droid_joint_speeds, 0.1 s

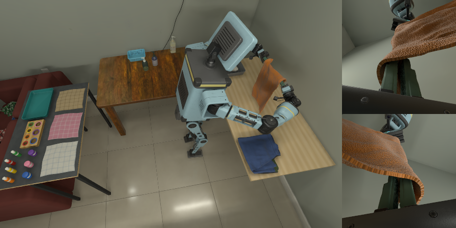R joints 95 37 -92 71 9 57 135, 569 -79 1199, 1 100 10, -55 -7 83, 5. L joints 106 38 -114 68 26 66 126, 568 120 1194, 0 -100 9, 53 -8 -84, 7. Torso joints 505. Base. Camera -341 -901 2207, 5 55 -83, 99 -15 -4

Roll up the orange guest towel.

[-0.01, -0.10, -0.10, -0.22, 0.11, 0.17, 0.41, 0.97, -0.02, -0.09, -0.09, -0.14, 0.07, 0.08, 0.47, 0.94, 0.000, 0.000, 0.000, 0.00]
